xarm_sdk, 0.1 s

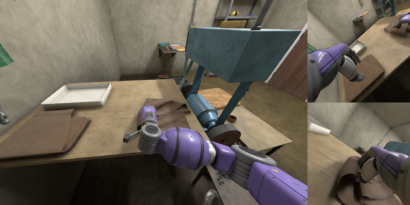R 586 37 31, 56 2 -83, 83 3 56, 30, tips 15 24 124, 21 69 126, 4 69 126, -12 70 122. L 366 422 209, 16 -2 -99, -98 13 -16, 40, tips 15 -19 125, 21 -74 125, 4 -74 125, -12 -75 122. Base. Head 0 37. Camera 200 0 422, 80 0 -60, 0 -100 0
right.set_servo_cartesian([585.8, 36.9, 31.0, 145.9, -0.1, 92.4])
right.set_gripper_position(268)
right.move_thumb(15.4, 24.0, 124.4)
right.move_index(21.1, 69.1, 125.7)
right.move_middle(3.9, 69.4, 125.7)
right.move_ring(-12.3, 69.9, 121.7)
left.set_servo_cartesian([365.6, 422.2, 209.2, -170.6, 0.1, -97.3])
left.set_gripper_position(354)
left.move_thumb(15.0, -19.2, 124.6)
left.move_index(21.0, -74.2, 125.1)
left.move_middle(4.0, -74.2, 125.3)
left.move_ring(-12.5, -74.7, 121.6)
base.move(0.0, 0.0, 0.0)
head.move(0.1, 37.2)

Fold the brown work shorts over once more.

right.set_servo_cartesian([586.0, 37.0, 31.1, 145.8, -0.1, 92.3])
right.set_gripper_position(237)
right.move_thumb(15.4, 27.0, 124.4)
right.move_index(21.1, 67.1, 125.7)
right.move_middle(3.9, 66.4, 125.7)
right.move_ring(-12.3, 66.9, 121.7)
left.set_gripper_position(357)
left.move_thumb(15.1, -18.9, 124.6)
base.move(0.2, 0.1, 0.0)
